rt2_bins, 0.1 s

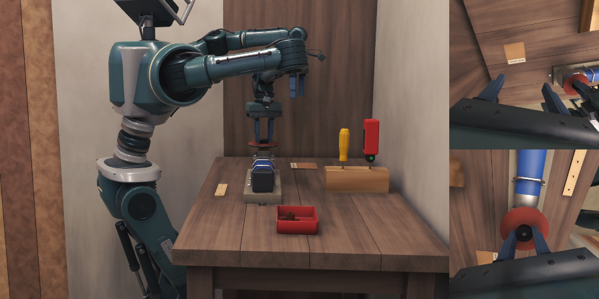R 380 -114 146, 0 0 -100, -98 18 0, 32. L 582 2 278, 0 -1 -100, -78 -62 0, 78. Base. Camera -504 -1701 448, 42 89 -18, 91 -42 0

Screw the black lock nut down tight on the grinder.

0 128 128 128 128 128 89 205 128 128 128 128 128 128 75 128 128 128
